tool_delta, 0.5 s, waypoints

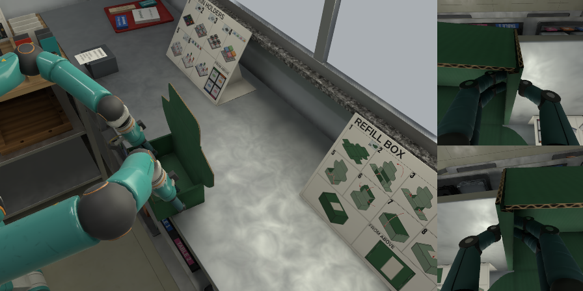R -115 906 651, 32 93 18, -49 0 87, 5, tips 0 -13 145, 12 10 145, -12 8 146. L -227 904 852, 31 93 19, -48 -1 88, 5, tips 0 10 143, 12 -12 145, -12 -12 146. Base. Camera 948, 0 72 70, 100 0 0

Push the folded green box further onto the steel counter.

R458502519498500496495t500510496i500496499m500488495 L466504514499500496495t500493497i500508497m500509497 B500500500
